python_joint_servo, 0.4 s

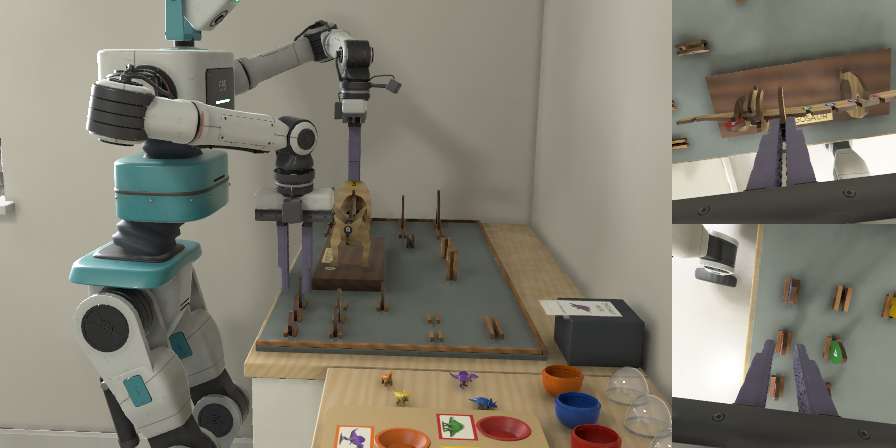R joints 91 74 -102 123 -92 77 -45, 358 -301 77, -1 9 -100, 100 7 0, 24. L joints 115 33 -105 109 -70 83 75, 409 116 207, 0 -1 -100, 7 -100 1, 6. Torso joints 362. Base. Camera 613 -1636 466, -13 97 -20, 99 14 1
right.servo_j([1.595, 1.300, -1.784, 2.154, -1.608, 1.346, -0.791])
right.gripper.move(0.024)
left.servo_j([2.007, 0.578, -1.831, 1.894, -1.226, 1.443, 1.314])
left.gripper.move(0.006)
torso.move(0.362)
base.move(0.000, 0.000, 0.000)

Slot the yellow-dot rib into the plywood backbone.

right.servo_j([1.557, 1.291, -1.800, 2.138, -1.643, 1.307, -0.793])
left.servo_j([1.995, 0.578, -1.839, 1.900, -1.240, 1.431, 1.318])
left.gripper.move(0.000)
